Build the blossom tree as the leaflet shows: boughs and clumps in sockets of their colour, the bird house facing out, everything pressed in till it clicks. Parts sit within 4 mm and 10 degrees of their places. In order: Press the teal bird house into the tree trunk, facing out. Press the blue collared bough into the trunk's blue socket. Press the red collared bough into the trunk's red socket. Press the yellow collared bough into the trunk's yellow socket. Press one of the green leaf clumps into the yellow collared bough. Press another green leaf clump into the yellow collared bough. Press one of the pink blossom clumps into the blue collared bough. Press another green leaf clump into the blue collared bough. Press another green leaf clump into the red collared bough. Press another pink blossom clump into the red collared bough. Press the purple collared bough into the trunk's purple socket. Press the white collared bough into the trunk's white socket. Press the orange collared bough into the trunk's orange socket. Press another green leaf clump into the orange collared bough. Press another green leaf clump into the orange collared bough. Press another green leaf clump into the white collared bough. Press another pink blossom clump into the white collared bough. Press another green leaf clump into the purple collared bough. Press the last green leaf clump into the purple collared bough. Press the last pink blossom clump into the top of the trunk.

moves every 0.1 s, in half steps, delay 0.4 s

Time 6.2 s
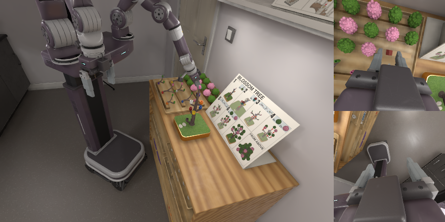C540 R444592385500600500453500412094e410482418 L561653497548587513526500403039e494545500

L493538495501500502500
L496542497
L497540499
L497532499
L498522501
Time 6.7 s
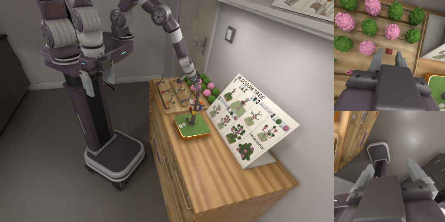C540 R444592385500600500453500412094e410482418 L560658496548587513526501403039e495550499

L498512501
hold
L498500501
hold
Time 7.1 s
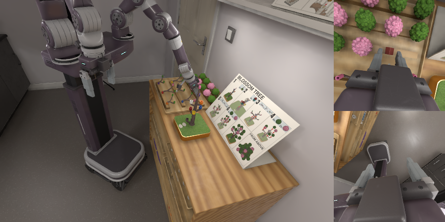C540 R444592385500600500453500412094e410482418 L560666495547587513526501403039e495558499

L498498501498500501461
hold
hold
hold
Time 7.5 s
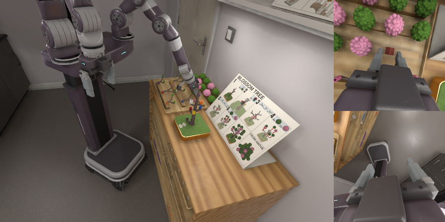C540 R444592385500600500453500412094e410482418 L560667495548587513526501403039e495559499

hold
L498492501
L498484501
L498474501
L498468501
L498474501
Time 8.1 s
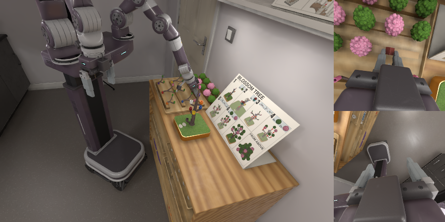C540 R444592385500600500453500412094e410482418 L560667495547587513526500403023e495558499

L498486501
L498492501
hold
hold
